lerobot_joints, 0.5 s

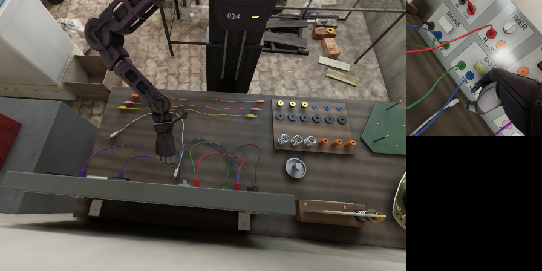R joints 39 60 -79 108 -21 -38 86, 502 -206 75, 44 1 -90, 86 27 42, 10, tips 13 23 104, 13 56 105, 5 36 62, -8 34 55, -18 33 50. Torso joints 789. Base. Camera 651 -64 739, -36 -6 -93, -9 100 -3
{"j1.pos": 39.0, "j2.pos": 60.3, "j3.pos": -79.2, "j4.pos": 108.2, "j5.pos": -20.6, "j6.pos": -37.9, "j7.pos": 86.2, "grip.pos": 13, "thumb_x.pos": 12.7, "thumb_y.pos": 23.1, "thumb_z.pos": 104.3, "index_x.pos": 12.9, "index_y.pos": 55.7, "index_z.pos": 105.2, "middle_x.pos": 5.2, "middle_y.pos": 36.2, "middle_z.pos": 61.9, "ring_x.pos": -8.3, "ring_y.pos": 33.9, "ring_z.pos": 55.2, "little_x.pos": -18.0, "little_y.pos": 33.0, "little_z.pos": 49.6, "t1.pos": 789.1, "forward.pos": 0.0, "left.pos": 0.0, "turn_left.pos": 0.0}

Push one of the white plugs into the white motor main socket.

{"j1.pos": 48.6, "j2.pos": 60.3, "j3.pos": -90.5, "j4.pos": 105.3, "j5.pos": -26.4, "j6.pos": -27.7, "j7.pos": 66.7, "grip.pos": 13, "thumb_x.pos": 13.0, "thumb_y.pos": 22.4, "thumb_z.pos": 104.0, "index_x.pos": 12.7, "index_y.pos": 55.5, "index_z.pos": 105.1, "middle_x.pos": 4.8, "middle_y.pos": 35.7, "middle_z.pos": 61.5, "ring_x.pos": -8.3, "ring_y.pos": 33.9, "ring_z.pos": 55.3, "little_x.pos": -17.9, "little_y.pos": 32.9, "little_z.pos": 49.6, "t1.pos": 787.3, "forward.pos": 0.0, "left.pos": 0.0, "turn_left.pos": 0.0}
